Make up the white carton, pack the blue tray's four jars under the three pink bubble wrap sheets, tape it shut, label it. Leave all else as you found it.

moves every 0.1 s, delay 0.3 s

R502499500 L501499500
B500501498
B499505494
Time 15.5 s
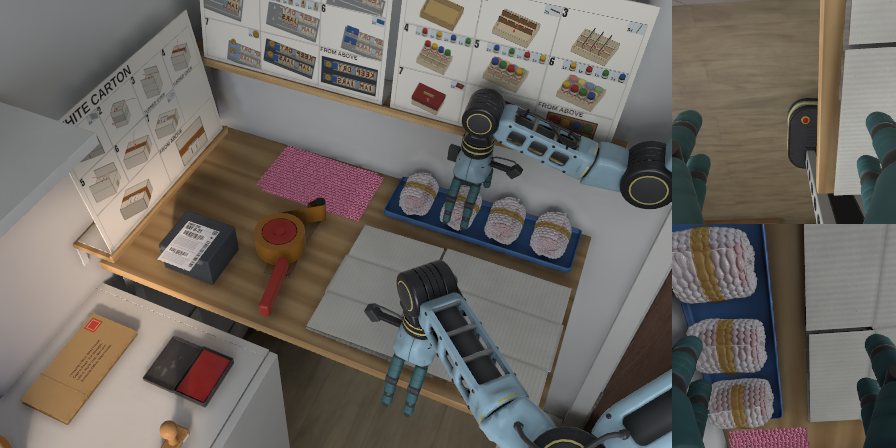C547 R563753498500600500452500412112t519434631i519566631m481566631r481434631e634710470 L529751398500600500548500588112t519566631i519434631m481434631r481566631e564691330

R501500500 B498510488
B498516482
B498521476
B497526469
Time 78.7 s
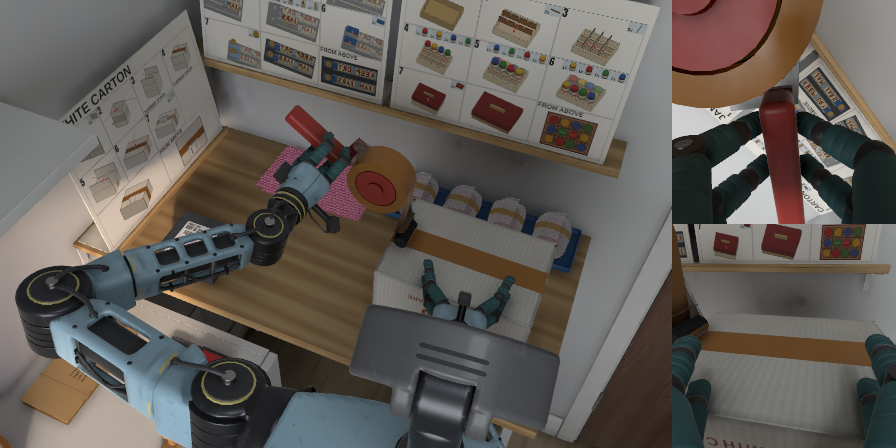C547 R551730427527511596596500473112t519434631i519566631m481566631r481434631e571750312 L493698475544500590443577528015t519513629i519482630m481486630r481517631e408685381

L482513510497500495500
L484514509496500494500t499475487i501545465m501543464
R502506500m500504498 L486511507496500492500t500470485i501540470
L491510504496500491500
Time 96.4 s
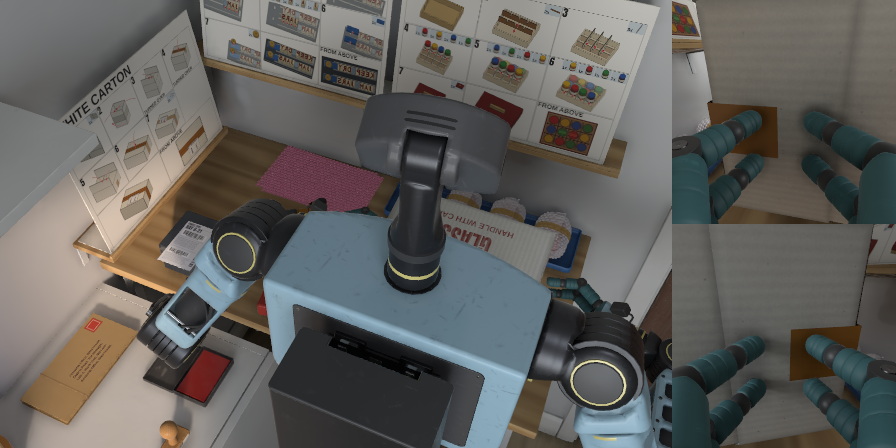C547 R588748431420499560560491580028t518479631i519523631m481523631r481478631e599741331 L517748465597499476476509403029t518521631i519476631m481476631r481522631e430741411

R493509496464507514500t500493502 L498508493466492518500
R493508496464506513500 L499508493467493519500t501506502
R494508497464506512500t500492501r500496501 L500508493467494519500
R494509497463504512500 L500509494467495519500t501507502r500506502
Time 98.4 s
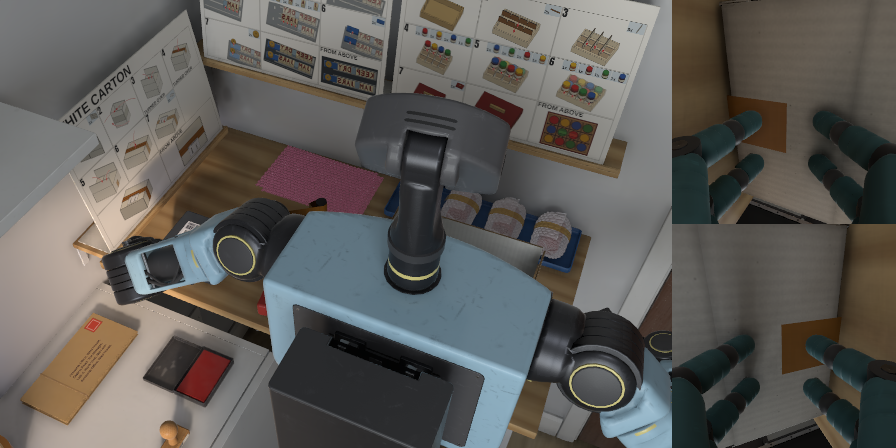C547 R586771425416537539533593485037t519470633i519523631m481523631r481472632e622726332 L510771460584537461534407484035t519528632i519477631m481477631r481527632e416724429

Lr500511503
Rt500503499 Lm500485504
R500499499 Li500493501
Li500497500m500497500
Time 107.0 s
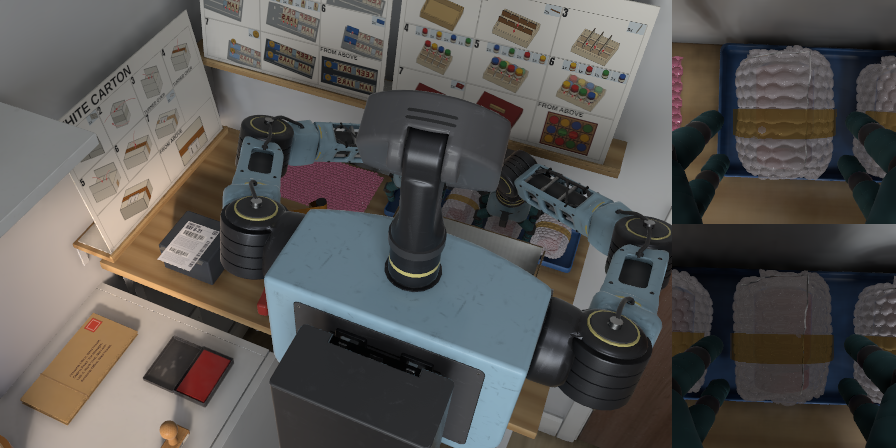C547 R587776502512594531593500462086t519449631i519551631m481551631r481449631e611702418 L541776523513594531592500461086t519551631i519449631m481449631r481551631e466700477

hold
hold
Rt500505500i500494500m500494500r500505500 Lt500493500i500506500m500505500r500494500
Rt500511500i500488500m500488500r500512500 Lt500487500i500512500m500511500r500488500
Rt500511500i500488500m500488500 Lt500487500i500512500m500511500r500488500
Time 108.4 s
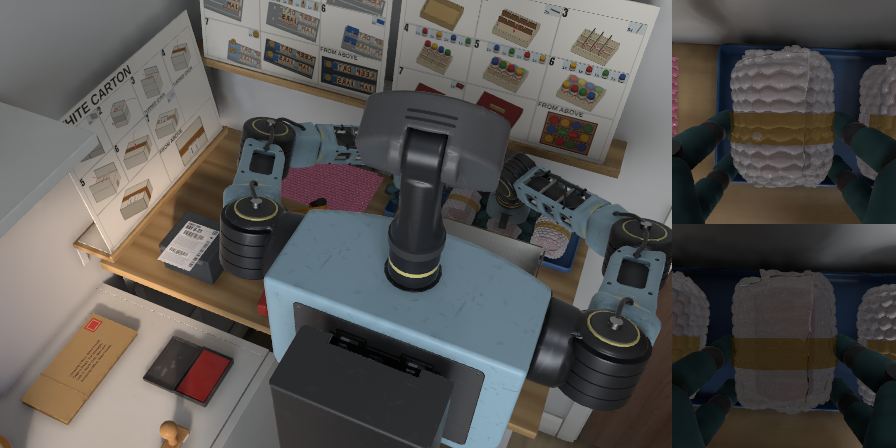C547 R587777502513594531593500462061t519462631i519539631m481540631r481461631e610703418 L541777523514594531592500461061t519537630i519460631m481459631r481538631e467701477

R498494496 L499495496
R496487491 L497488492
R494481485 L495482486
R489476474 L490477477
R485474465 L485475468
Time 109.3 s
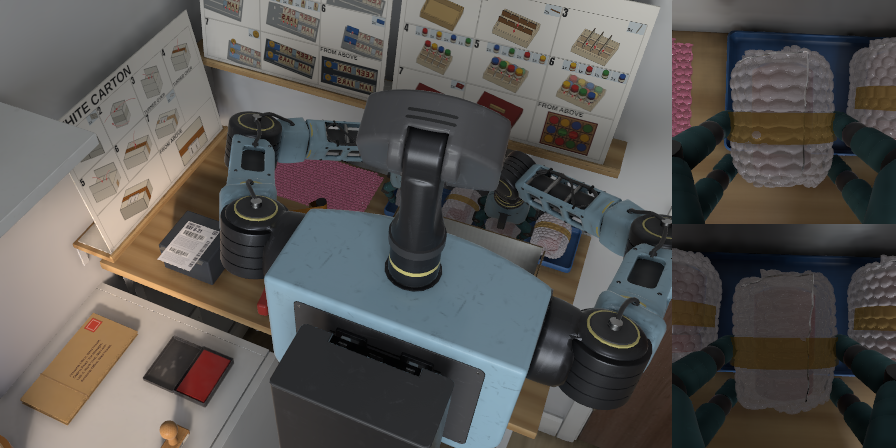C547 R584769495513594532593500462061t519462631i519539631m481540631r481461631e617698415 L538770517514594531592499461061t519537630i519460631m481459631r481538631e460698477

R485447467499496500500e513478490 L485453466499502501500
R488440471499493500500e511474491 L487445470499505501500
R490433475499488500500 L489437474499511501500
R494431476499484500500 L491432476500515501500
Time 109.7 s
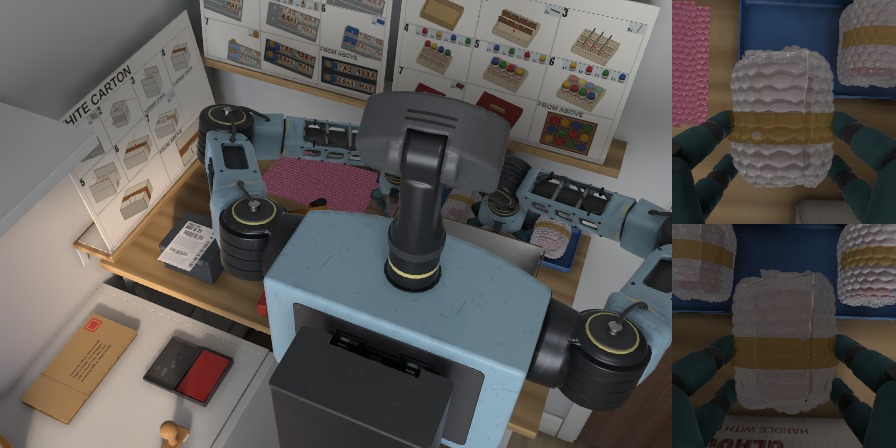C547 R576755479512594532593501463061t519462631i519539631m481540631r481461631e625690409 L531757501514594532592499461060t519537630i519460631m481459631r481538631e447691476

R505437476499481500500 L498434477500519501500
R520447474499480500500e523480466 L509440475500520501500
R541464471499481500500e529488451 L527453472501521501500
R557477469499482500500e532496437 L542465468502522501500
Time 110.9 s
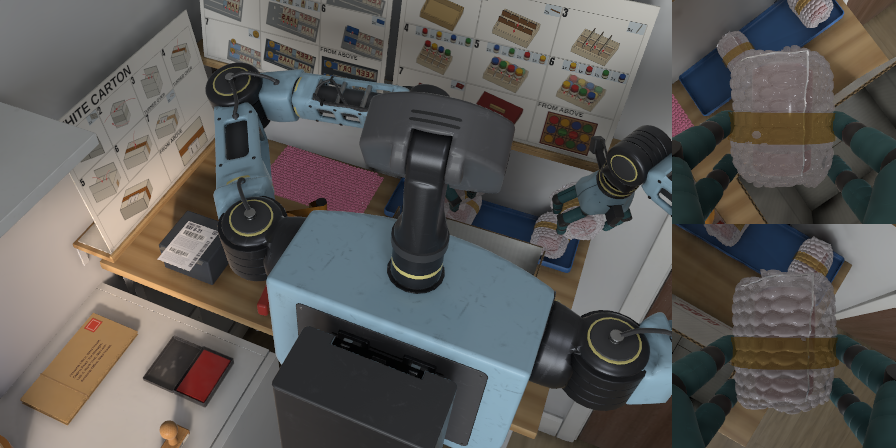C547 R604719453495594534599501512061t519462631i519539631m481540631r481461631e644680369 L548715468531592526544510411060t519537630i519460631m481459631r481538631e458674478

L513513464499537511500
L513520468500533510500
L512534475503525506500
L512548484506517502500
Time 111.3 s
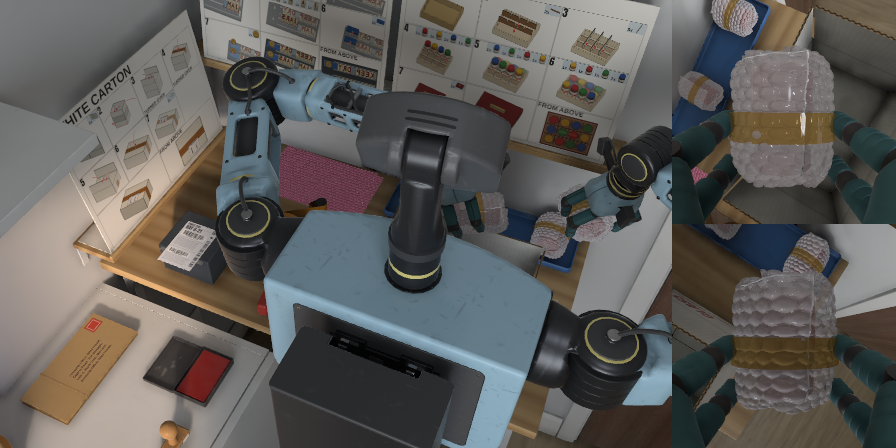C547 R606719453495594533599500514061t519462631i519539631m481540631r481461631e644680368 L553716451532594512491516402060t519537630i519460631m481459631r481538631e469673479

L511561492509509498500
L510569498510503496500e517526499
Re500501501 L508570501511501495500e515527498
R499499499501500500500 L506568503510500495500e513528497
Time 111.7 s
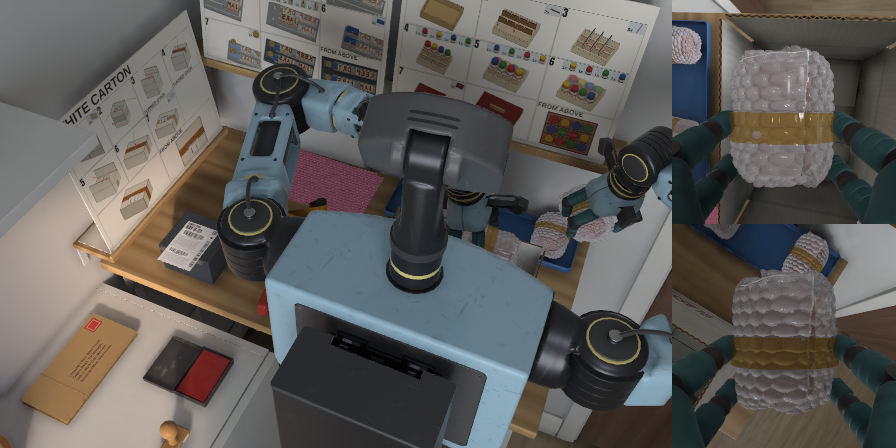C547 R606719452495594533599500513061t519462631i519539631m481540631r481461631e644680368 L557726443527596507463517409060t519537630i519460631m481459631r481538631e477677479

L504561505509500495500e510530496
L503554506507500495500e507526496
R498499500 L501545506506500496500
L500536506
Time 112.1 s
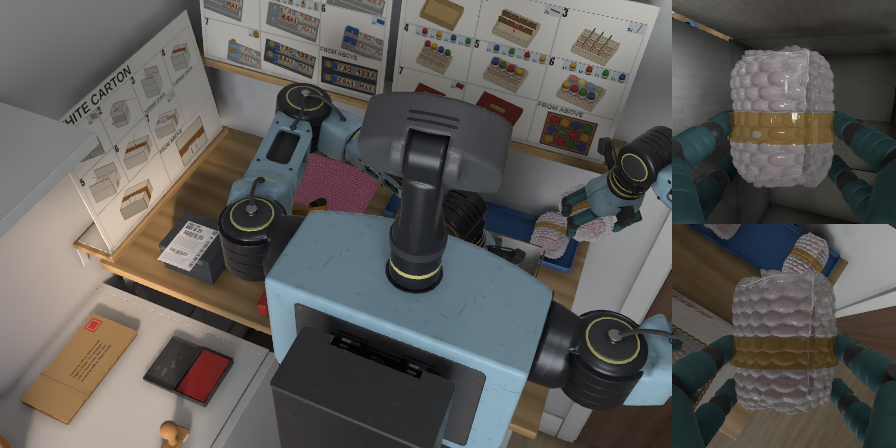C547 R606719452495594533599500513061t519462631i519539631m481540631r481461631e644680368 L561750443531593518461530413060t519537630i519460631m481459631r481538631e483686478

L499528504502499498500
L499521503
L499514502
L499509501
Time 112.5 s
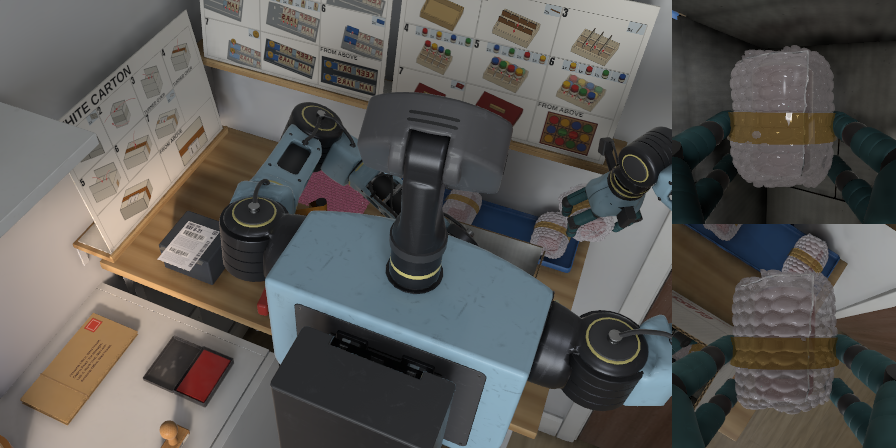C547 R606719453495594534599500513061t519462631i519539631m481540631r481461631e644680368 L563767446535590525462538416060t519537630i519460631m481459631r481538631e486694476

hold
hold
hold
hold
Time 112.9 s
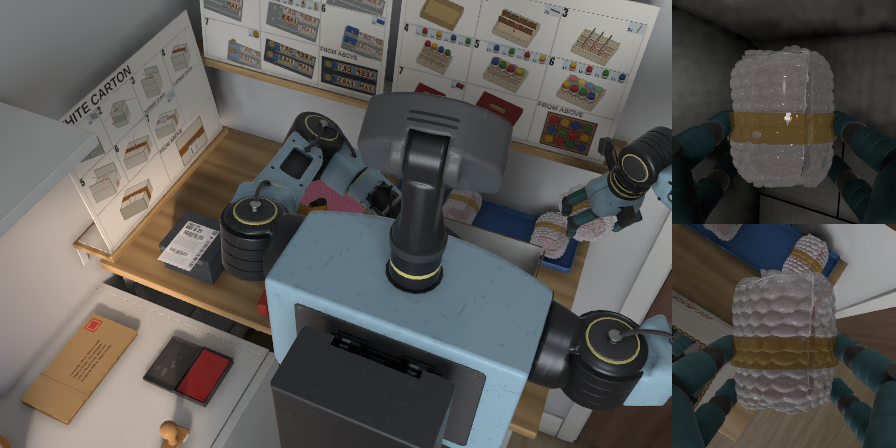C547 R606719453495594534599500513061t519462631i519539631m481540631r481461631e644680368 L563773447535590526463539415060t519537630i519460631m481459631r481538631e486698476

hold
hold
R497499500
L498500500
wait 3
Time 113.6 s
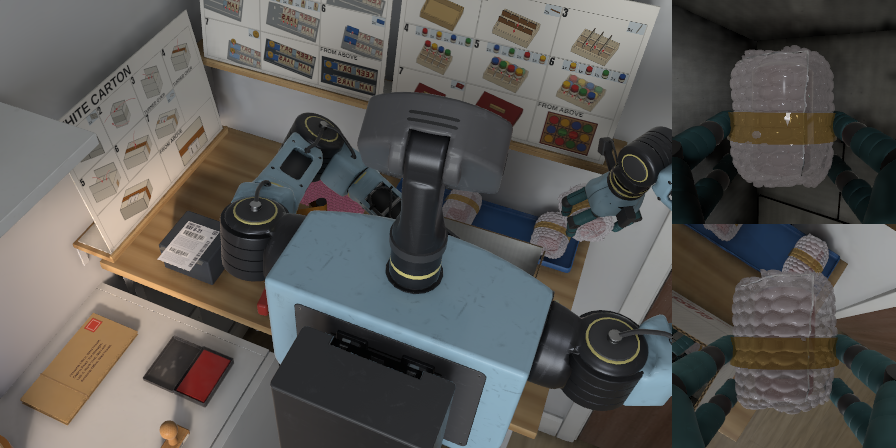C547 R606719453495594534599500513061t519462631i519539631m481540631r481461631e644680368 L563773447535590526463539415060t519537630i519460631m481459631r481538631e486698476

Lt500473494i501543487m501543487r501459487
Lt500491499i500515498m500516498r500485498
Lt500501500i500499500m500499500r500501500
Lt500503500i500497500m500497500r500503500
Lt500505500i500495500m500495500r500505500
Lt500509500i500493500m500493500r500507500
Li500495500
Ri501447476m501446476r501552478 Lt500504500i500498500m500499500r500503500
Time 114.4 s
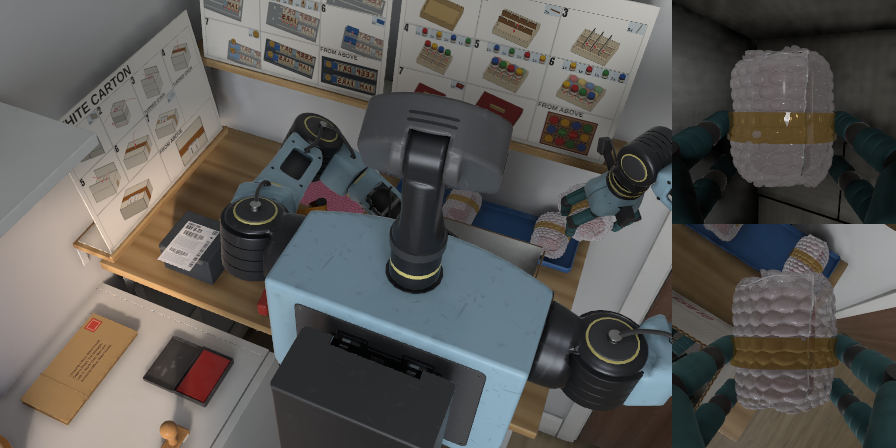C547 R606719453495594534599500513061t519462631i519539631m481540631r481461631e644680368 L563774447535590526463539415068t519541631i519457631m481455631r481542631e486698476

Ri501447477m501446476r501552478 L499499499i500501500m500502500
Ri501447477m501446476r501552478 L498497499i500501500
Ri501447477m501446476r501552478 L498494498
Ri501447477m501446476r501552478 L497487496
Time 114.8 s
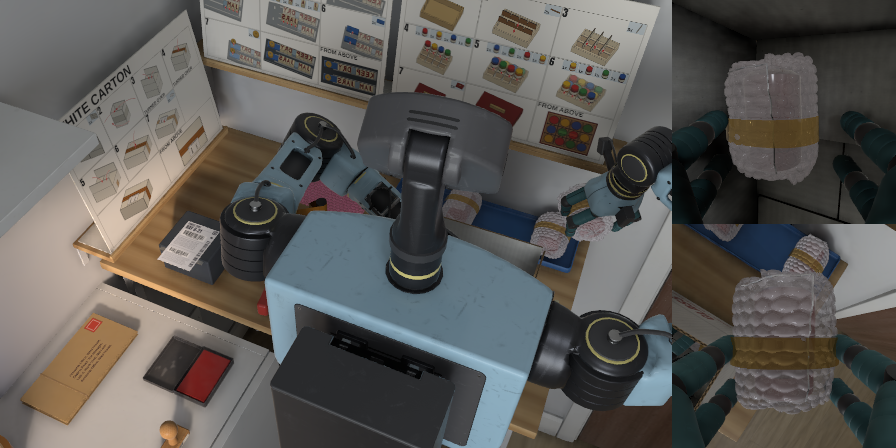C547 R606719453495594534599500513061t519462631i519539631m481540631r481461631e644680368 L563774447536590526463539415079t519547631i519452631m481452631r481547631e486698476

Ri501447477m501446476r501552478 L496479494e501487502
Ri501447477m501446476r501552478 L493466492498500501500
Ri501447477m501446476r501552478 L490455493496500502500
Ri501447477m501446476r501552478 L486443496492500504500
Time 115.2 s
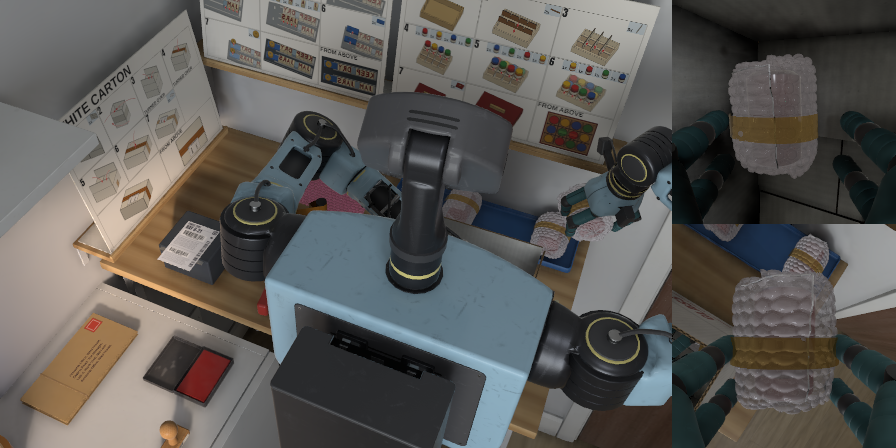C547 R606719453495594534599500513061t519462631i519539631m481540631r481461631e644680368 L562771446536590526463539415078t519547631i519453631m481453631r481547631e485698476

Ri501447477m501446476r501552478 L483435498489500505500e476466507
Ri501447477m501446476r501552478e500499501 L482429500486500506500e471465505
R497498499i501447477m501446476r501552478 L482427503486500504500e469469503
R489497497498498498500t499534491i501447477m501446476r501552478 L484432512486498498500e459477501
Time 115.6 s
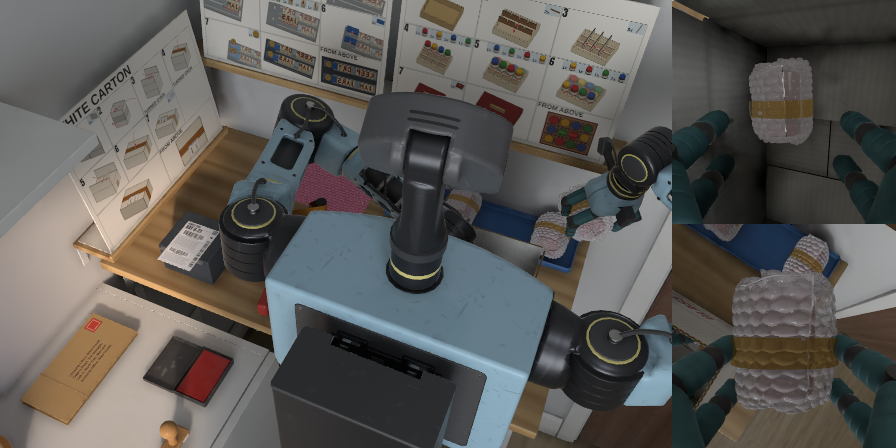C547 R606719453495594534599500513061t519462631i519539631m481540631r481461631e644680368 L559755444533592520462533413078t519547631i519453631m481453631r481547631e482690478

R478496495495495496500i501447476m501446476r501552478 L487440523487495490500
R459495492491491492500i501447477m501446476r502552478 L492452539487491479500
R442493490487487489500i501447477m501446476r502552478 L496462552488487470500
R429491488485484486500i501447477m501446476r502552478 L499469562489484463500
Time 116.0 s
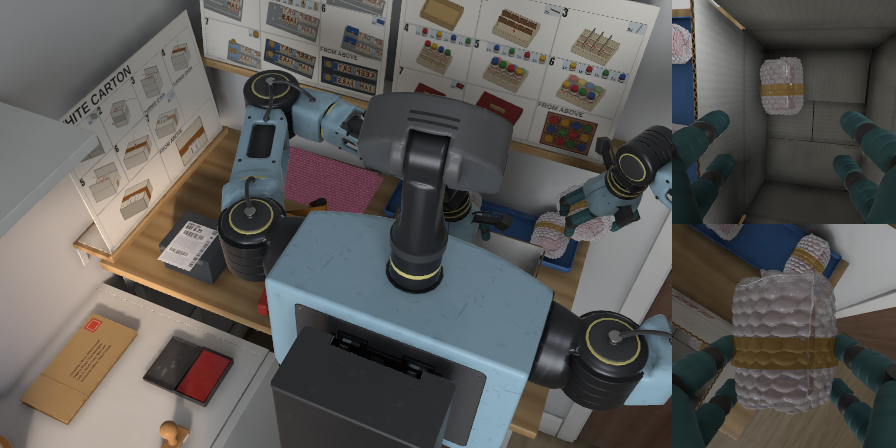C547 R604719452496594533599500515061t519462631i519539631m481540631r481461631e644679368 L554731446532595506463518409078t519547631i519453631m481453631r481547631e471679479

R426492485483481485500i501447477m501446476r502552478 L500471566491483460500
R435496478484478485500i501447477m501446476r502552478 L500473566492482460500
R449502470485475486500i501447476m501446476r502552478e467484548 L501475564493482462500
R466508467490471490500i501447476m501446476r501552478 L500483556494481470500
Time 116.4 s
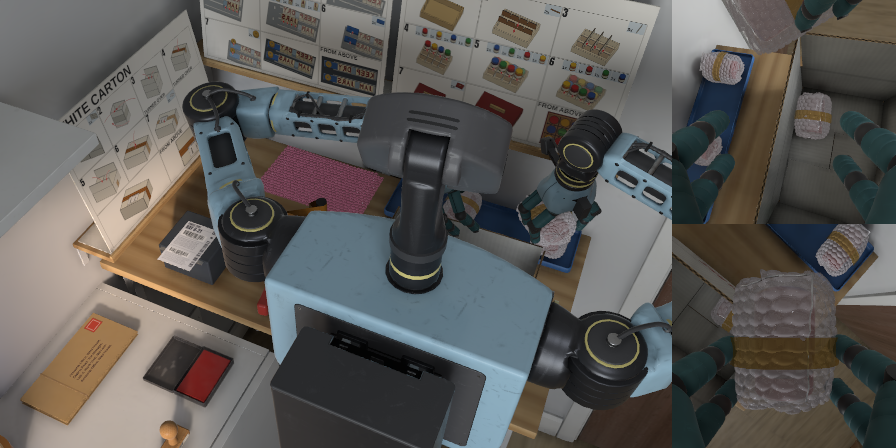C547 R585717449505598518595490530061t518462631i519539631m481540631r481461631e640675385 L554717463562579500483513402078t519547631i519453631m481453631r481547631e447682476

R477512469494467496500i501447477m501446476r501552478 L499493546496480482500
R473509485500466505500i501447477m501446476r501552478 L497509531498478501500
R463505503504468512500i501447477m501446476r501552478 L496523519500477517500e518497511
R452502521507471516500i501447476m501446476r501552478 L494532510501476529500
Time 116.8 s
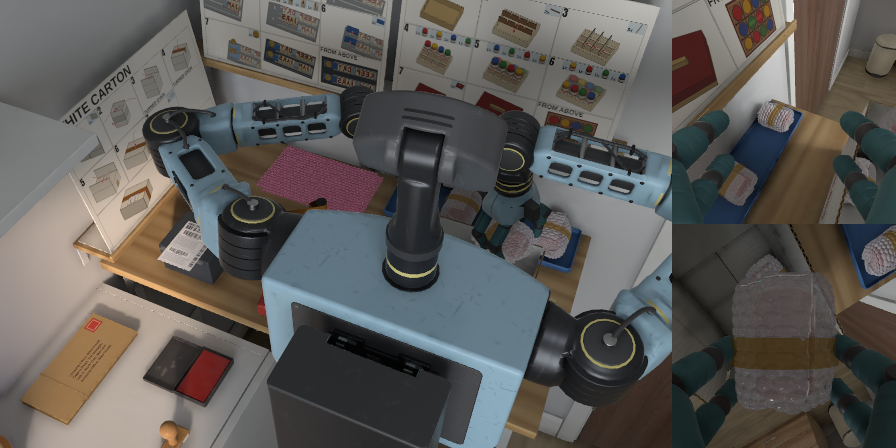C547 R568718439517598506578482560061t518462631i519539631m481540631r481461631e629670403 L554709485587548510508507401078t519547631i519453631m481453631r481547631e432689469

R448505529509474517500i501447476m501446476r501552478 L492537507501475535500
R454519529511479514500i501447476m501446476r501552478 L491538506501475538500
R465536524512485509500i501448477m501446476r501552478 L492538504501475539500
R478555516513492504500i501448477m501446476r501552478e492527509 L493533500499476536500
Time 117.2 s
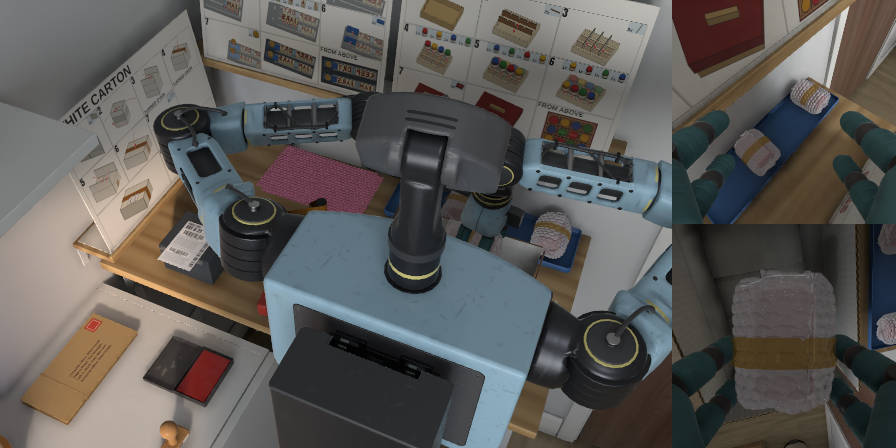C547 R552720442498599516550487586061t518462631i519539631m481540631r481461631e625674409 L552719493566567533535512407078t519547631i519453631m481453631r481547631e439689473

R487567512514497500500i501447476m501446476r501552478 L494525493496476530500
R493571508513499497500i501447476m501446476r501552478 L496507482490477517500e543494505
R496569507512499496500i501448476m501446476r501552478 L497490471486478503500e522494502
R498563507510499496500i501448476m501446476r501552478 L499482466483478490500
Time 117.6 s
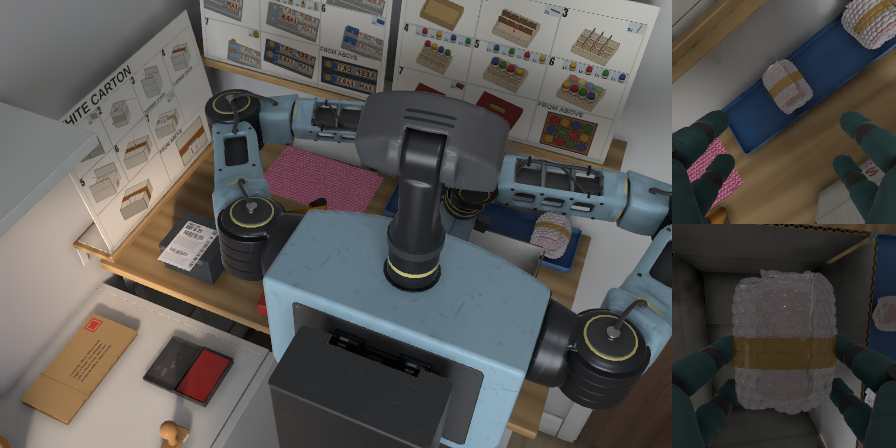C547 R542736450490595528539478589061t518462631i519539631m481540631r481461631e621683413 L548732494522587544551528419078t519547631i519453631m481453631r481547631e460687479

R500557507509500497500i501448477m501446476r501552478e492528502 L501487467483478484500
R502547506507500498500i501448477m501446476r501552478e495521500 L504508480487478485500
R503539505505500499500i501448477m501446476r501552478 L507533494491479490500
R504530503i501448477m501446476r501552478 L509553508495480495500
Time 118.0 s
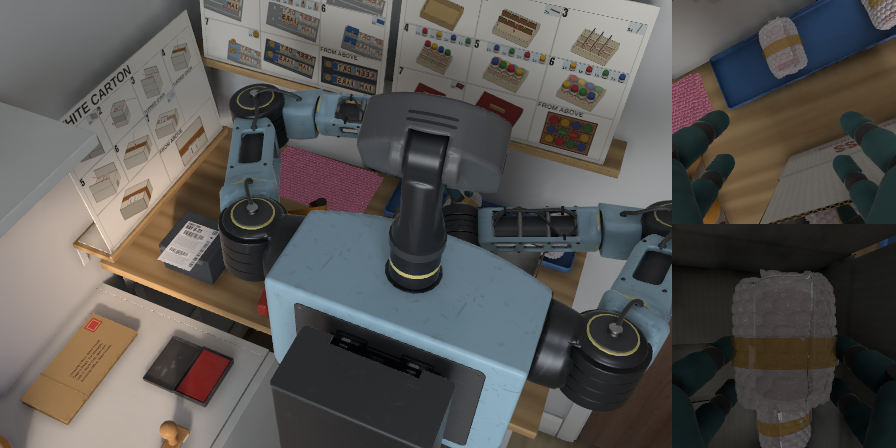C547 R541757453494592538537467587061t518462631i519539631m481540631r481461631e618691415 L547729485514593534569516429078t519547631i519453631m481453631r481547631e465686479

R503523502i501448477m501446476r501552478 L511562515498483498500
R502515501i501448477m501446476r501552478 L511563520500488499500
R501509500i501448477m501446476r501552478 L511559523501493499500e513522496
R500504499i501448477m501447476r501552478 L512548528
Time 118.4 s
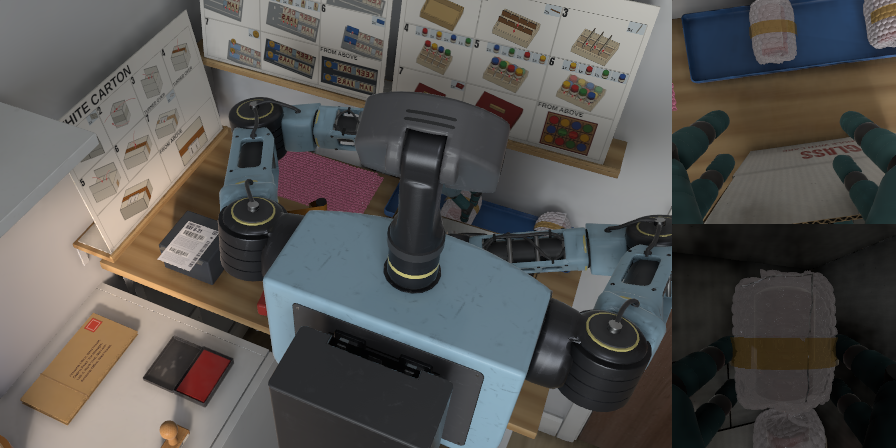C547 R542770455495590543536462585061t518462631i519539631m481540631r481461631e616698415 L550740483517594528585500448078t519547631i519453631m481453631r481547631e465692479

Ri501448477m501447476r501552478 L514537532501499499500
R500500499i501448477m501447476r501552478 L516524536
Ri501448477m501447476r501552478 L517515535
Ri501448477m501447476r501552478 L514506530
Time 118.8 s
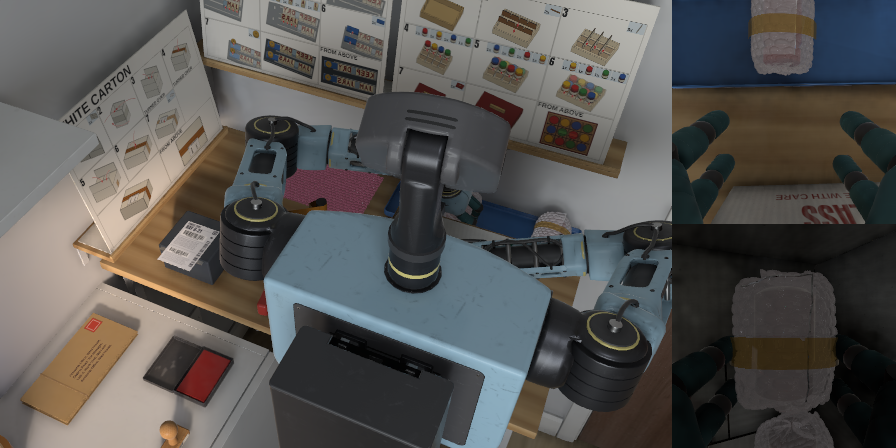C547 R542773456495590543537461585061t518462631i519539631m481540631r481461631e616701415 L555761494515594530590500456078t519547631i519453631m481453631r481547631e471701477

Ri501448477m501447476r501552478 L510502522
Ri501448477m501447476r501552478 L505500512
Ri501448477m501447476r501552478
Ri501448477m501447476r501552478
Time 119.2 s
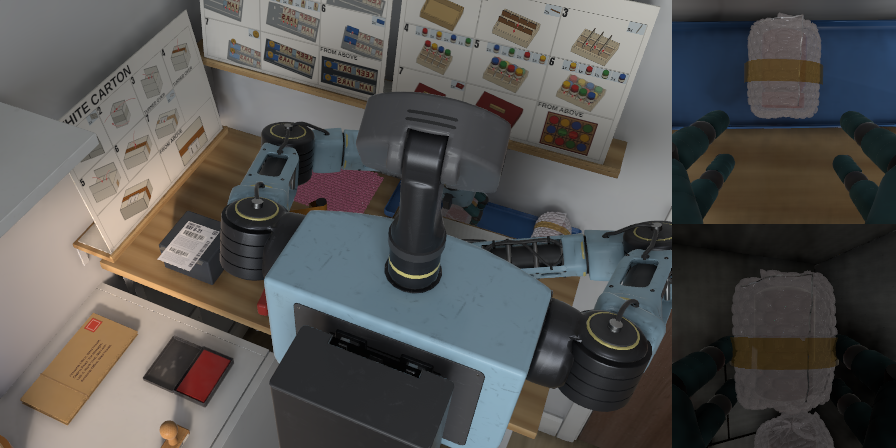C547 R542774456495590543537462585061t518462631i519539631m481540631r481461631e616701415 L560765504515594529590500456078t519547631i519453631m481453631r481547631e476703477

Ri501448477m501447476r501552478
Ri501448477m501447476r501552478
Ri501448477m501447476r501552478
Ri501448476m501447476r501552478
R501500499i501448476m501447476r501552478 L501499499
Ri501448477m501447476r501552478
Ri501448477m501447476r501552478
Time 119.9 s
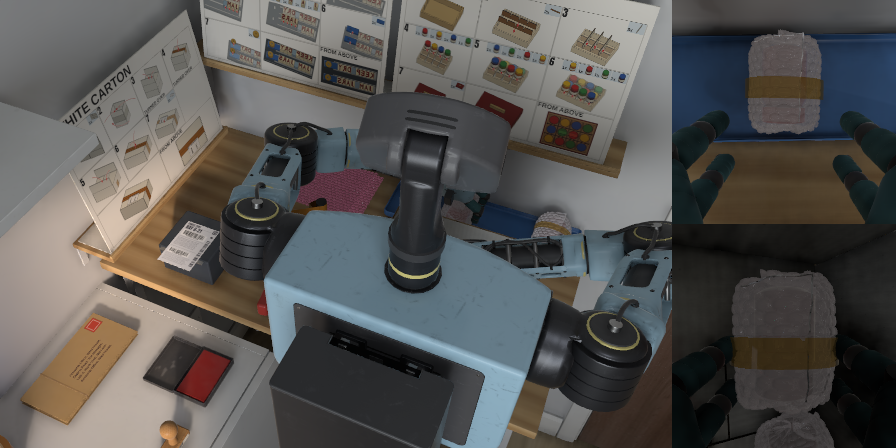C547 R542773456495590543537462585061t518462631i519539631m481540631r481461631e616701415 L561765506515594530590499456078t519547631i519453631m481453631r481547631e477703476

Ri501448477m501447476r501552478
Ri501448476m501447476r501552478
Ri501448476m501447476r501552478
Ri501448476m501447476r501552478
Rt500518497i501471493m501470493r501529494 Lt500503501i500496500m500496500r500504500
Rt500501500i500500501m500501500r500501500
Rt500498500i500502500m500502500r500498500
Rt500496500i500504500m500504500r500496500
Rt500492500i500506500m500506500r500493500
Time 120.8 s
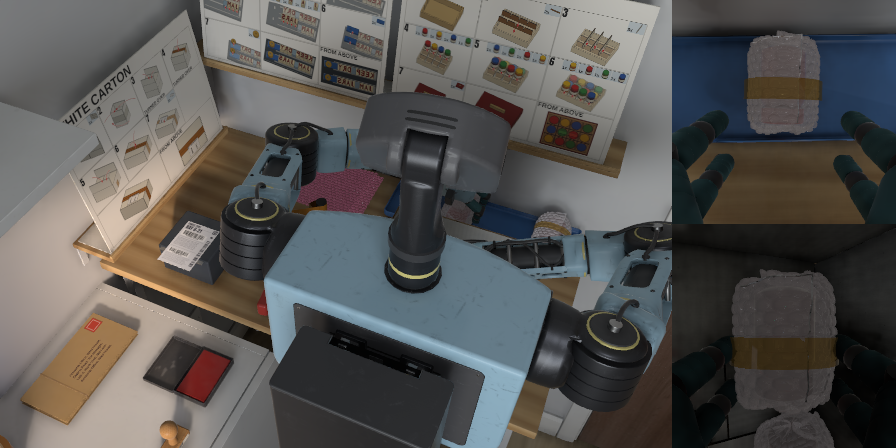C547 R543774456495590543537462585062t519462631i519540631m481540631r481460631e616701415 L561765506516594530590499456081t519549631i519452631m481452631r481548631e477703476

Rt500492500m500506500r500493500
Rt500496500i500503500m500503500r500497500
hold
R500498498m500499500
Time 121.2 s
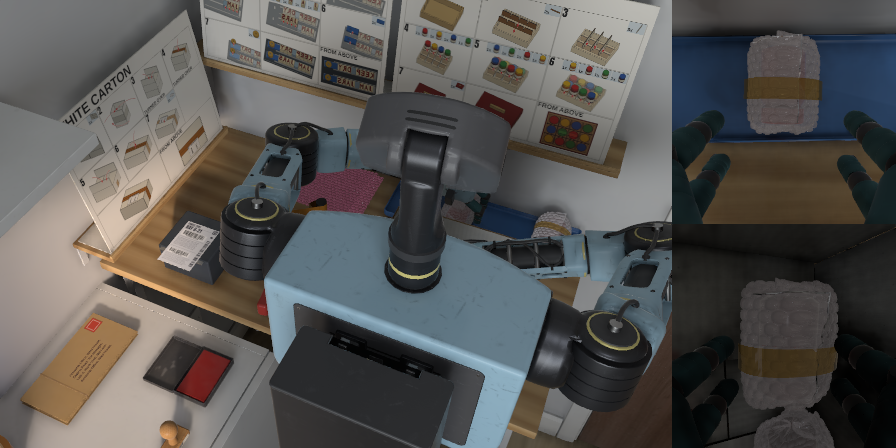C547 R543774456495590543537461585073t519455631i519545632m481546631r481455631e616701415 L561765506516594530590499456085t519550632i519450631m481450631r481550631e477703476

R500496498
R499491496
R498484494
R498474492499500501500e505485500
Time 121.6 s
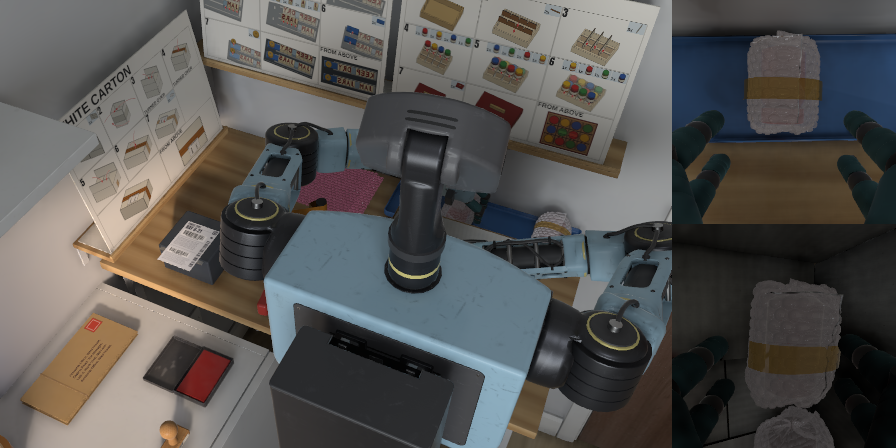C547 R543773456495590543537461585078t519453631i519547632m481547631r481453631e616701415 L561765506516594530590499456085t519550632i519450631m481450631r481550631e477703476

R499463490497500501500
R503451488494500502500
R507440487491500504500 L500500499
R510432487488500505500e519465487
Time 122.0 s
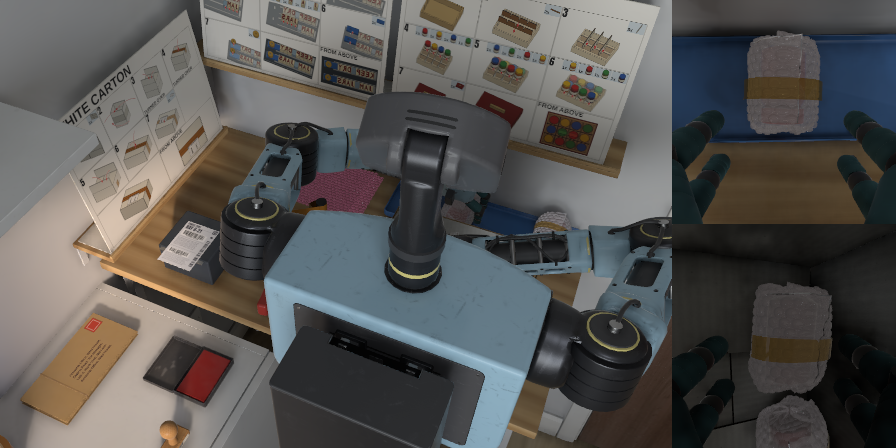C547 R542767454494590543537462585077t519453631i519547632m481547631r481453631e617699415 L561765506516594530590499456085t519550632i519450631m481450631r481550631e477703476

R513428487486501506500e520465485
R518431489487504506500e520468481 Le502499500
R525439492491510507500
R537452498496519507500
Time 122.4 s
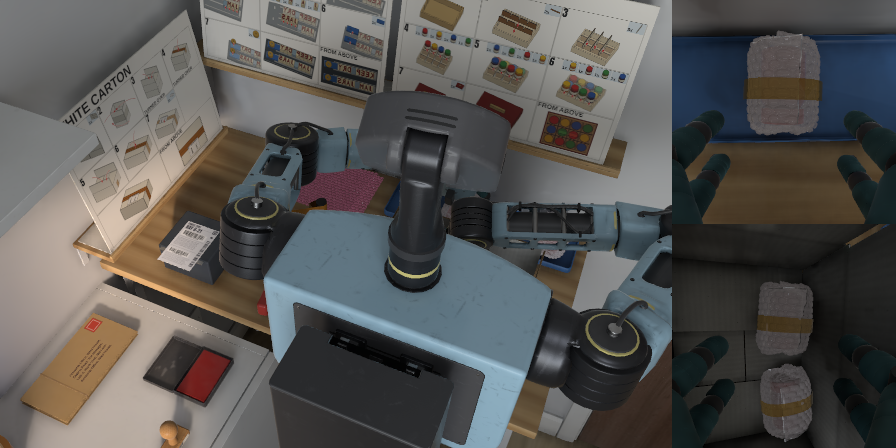C547 R545747449490594533538473588077t519453631i519547631m481547631r481453631e622689412 L561765506516594530590499456085t519550632i519450631m481450631r481550631e478703476

R549465505500529506500
R559477512503536506500
R562486519504540505500
R560493526502541506500
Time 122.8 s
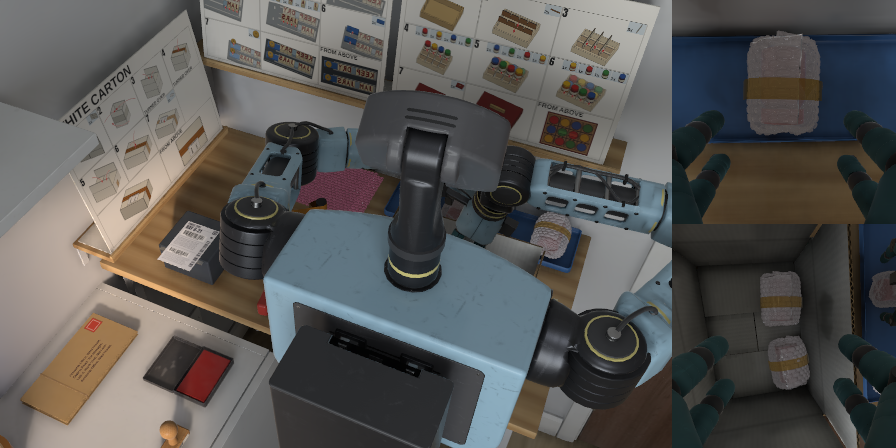C547 R554727448486595526553485584077t519453631i519547631m481547631r481453631e630679403 L561765506516594530590499456085t519550632i519450631m481450631r481550631e478702476

R555500532499540507500e507500484
R548503530497540507500e503500493 L499501501
R541503520497541507500 L501504504
R534504506499541506500 L503510508
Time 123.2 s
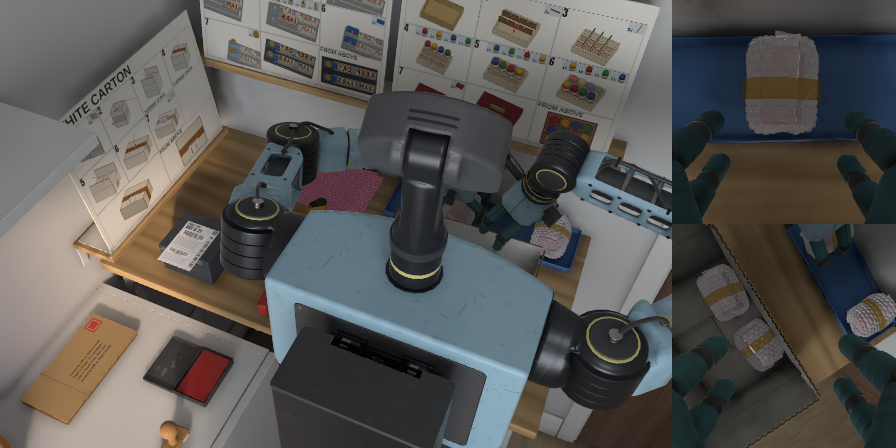C547 R575722455493594534585489551077t519453631i519547631m481547631r481453631e638679390 L561765506516594530590499456085t519550632i519450631m481450631r481550631e478702476

R528509495501540505500 L505516511
R522522493502536503500 L505520512
R516540499502531502500 L505522511
R512554509501525500500 L503520509
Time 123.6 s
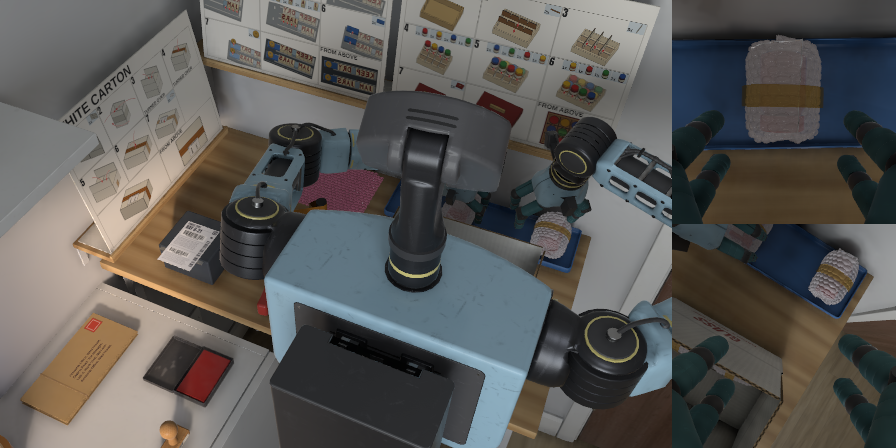C547 R589723461500595532600498505077t519453631i519547631m481547631r481453631e640679387 L562767508515594530590499456085t519550632i519450631m481450631r481550631e479703476

R510563516500520500500e494522515 L502516506
R509564521500515499500e492522518 L500510504
R509561523501509499500e491522517
R511552526501505499500
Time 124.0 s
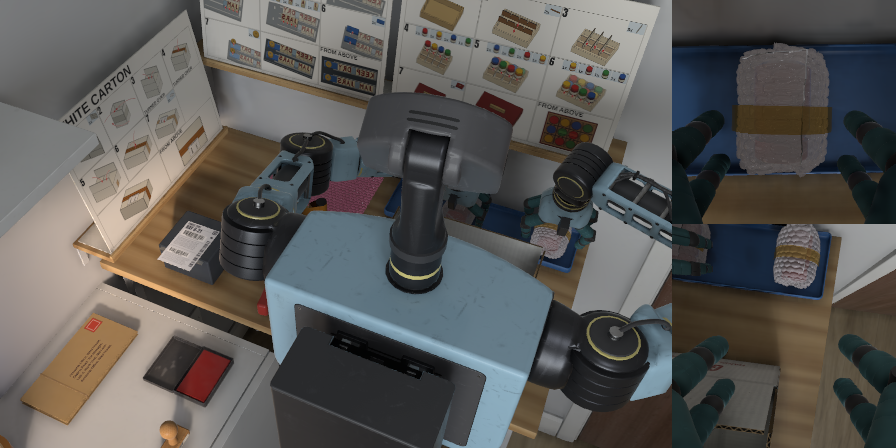C547 R596737462510594532595501469077t519453631i519547631m481547631r481453631e640684385 L564775512515594530590500456085t519550632i519450631m481450631r481550631e483706474

R513542529
R515530533
R516520535
R514510533
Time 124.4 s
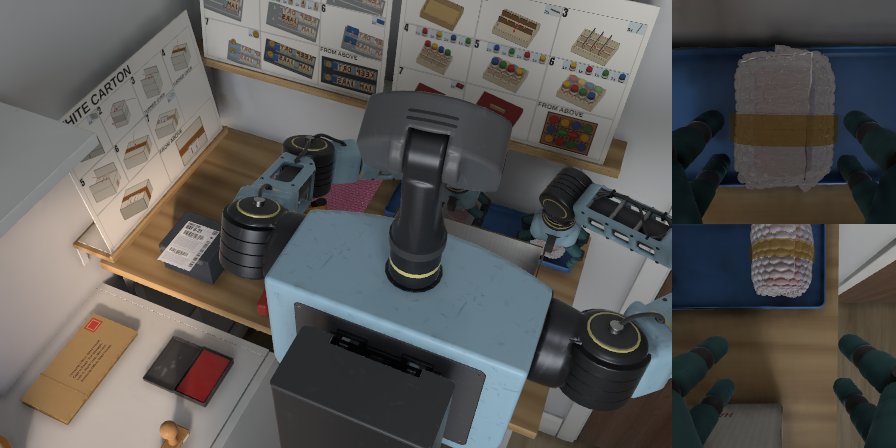C547 R601759472514594530591500458077t519453631i519547631m481547631r481453631e636693393 L564777513515594530590499456085t519550632i519450631m481450631r481550631e484707473

R511504526
R506501517
R503499508
hold
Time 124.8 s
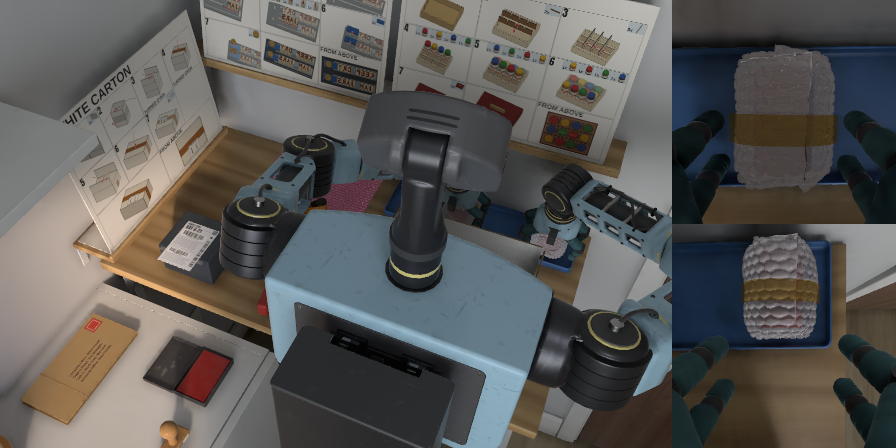C547 R605765482514594530591500458077t519453631i519547631m481547631r481453631e633696398 L564777513515594530590499456085t519550632i519450631m481450631r481550631e484707473

hold
hold
hold
Rt500496501i500504500m500504500r500496500 Lt499490500i500511500m500511500r500488500
hold
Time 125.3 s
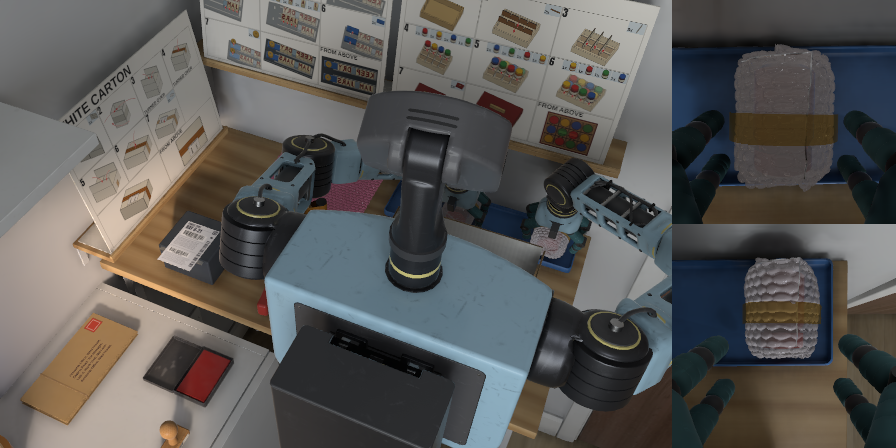C547 R607765485514594531591500458077t519453631i519547631m481547631r481453631e631697400 L564777513515594530590499456085t519550632i519450631m481450631r481550631e484707473

Rt500497500r500497500 Lt500490500i500511500m500511500r500488500
Lt500490500i500511500m500511500r500488500
Lt500500499i500501500m500501500r500498500
Lt500488498i500521497m500522497r500478497
Lt500474494i500542488m500542488r500458488
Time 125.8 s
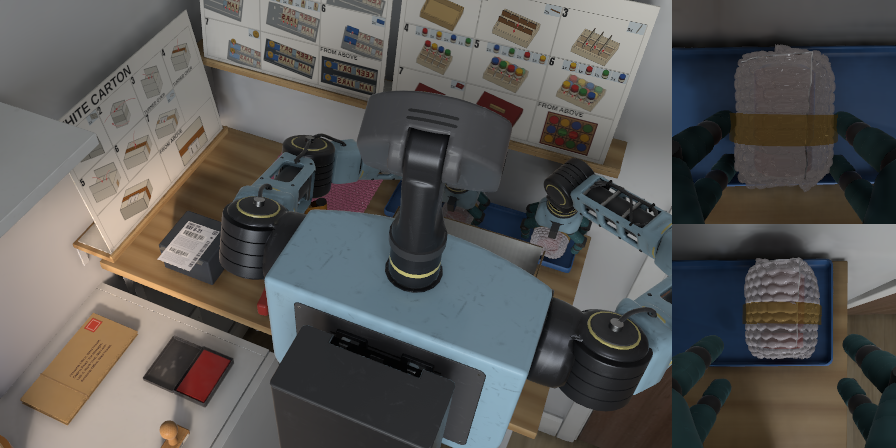C547 R607765485514594531591500458085t519449631i519550632m481550631r481450631e631697400 L564777513516594530590499456065t519540632i519459631m481458632r481541631e484707473

Lt500464489i500554477m500555477r500446477
hold
Lt500466490i500552478
L499498498
L499496497
L497491494
L495484489
L490479481e486490507
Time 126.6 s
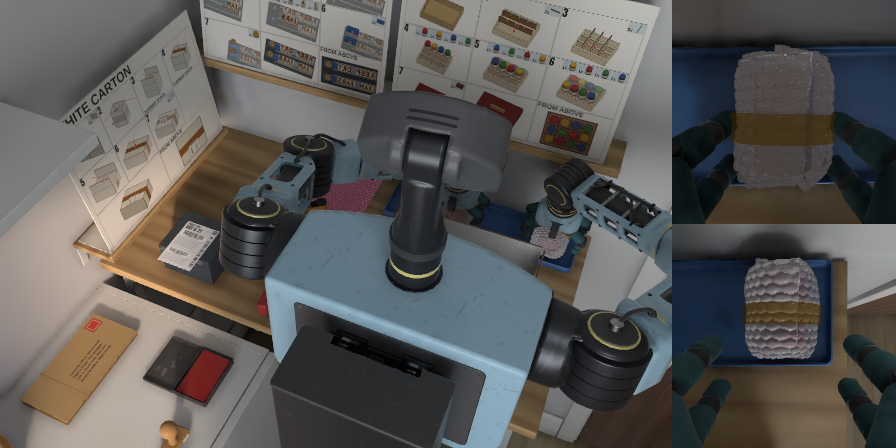C547 R607765485514594531591500458085t519449631i519550632m481550631r481450631e631697400 L564776513516594530590499456060t518538630i519461631m481459631r481539631e484707474

Re499496503 L486476472
L481475462
L479473456
R500501501 L479469455
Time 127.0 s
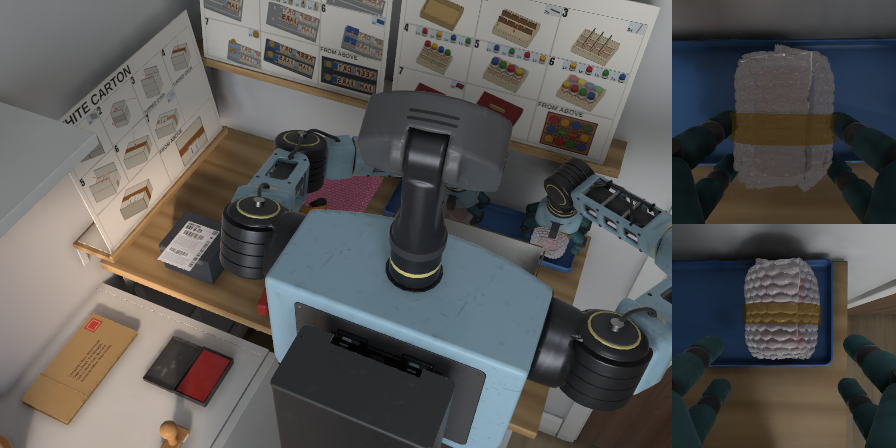C547 R607765485514594531591500458085t519449631i519550632m481550631r481450631e631697400 L562771509516594531590499456060t518538630i519461631m481459631r481539631e481706475

R501505504 L481462459
R503511508500501500500 L483454464499502501500e485481505
R505517511 L485446469499504501500
R505520512 L487438473499509501500
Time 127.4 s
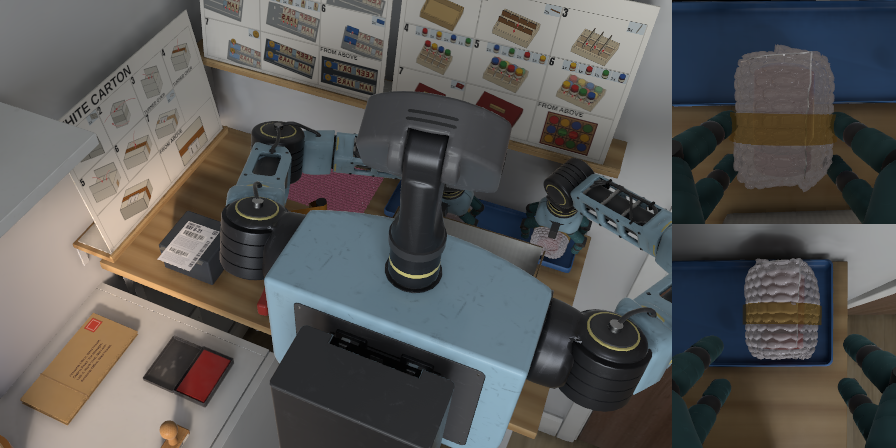C547 R607765486514594531591500458085t519449631i519550632m481550631r481450631e631696401 L556762494516594531590499456060t518538630i519461631m481459631r481539631e471703477

R505521511 L488432476500514501500
R503519508 L492432478500520499500
R502515505 L496438480500524497500e488476501
R501509502 L503451481499528493500e483483500
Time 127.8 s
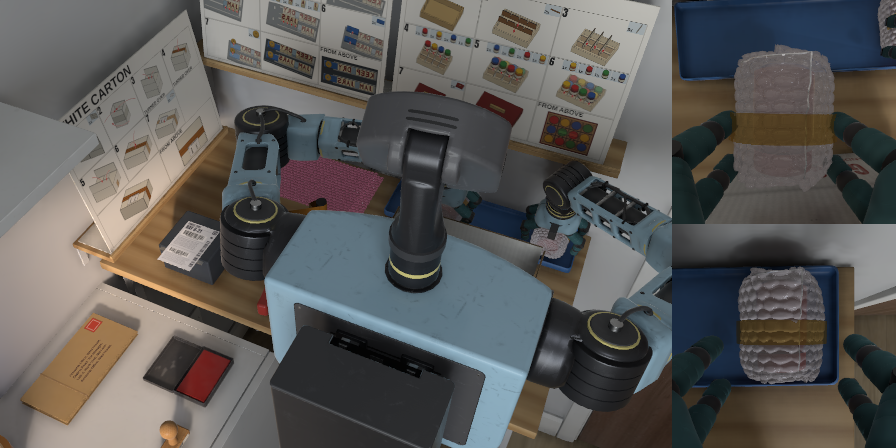C547 R608771490514594530590500457085t519449631i519550632m481550631r481450631e628698404 L551743484518594529587499450060t518538630i519461631m481459631r481539631e466696478

R501504501 L510465482498532488500
L515478482498535485500
L517486482498537483500
R499499499 L513495477500538485500
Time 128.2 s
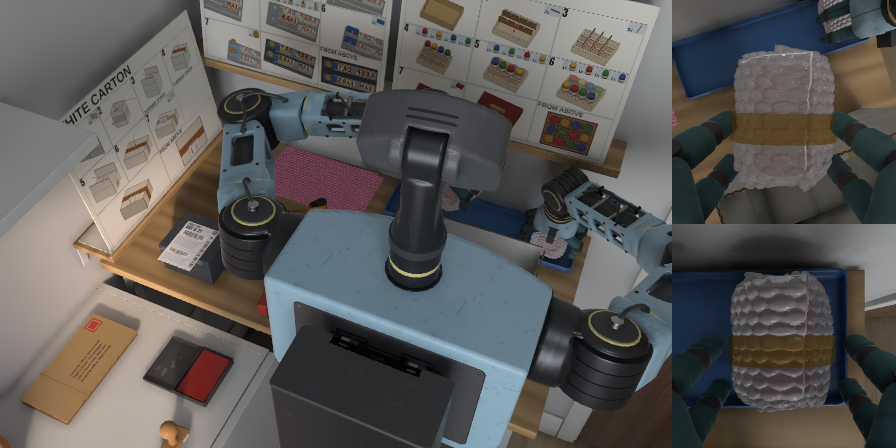C547 R609776492514594530590500457085t519449631i519550632m481550631r481450631e625701406 L550723477531593522568495427060t518538630i519461631m481459631r481539631e461688479

L506505469502539489500
L496516459505540495500
L487526449509540500500
L484527445511538505500e503506500
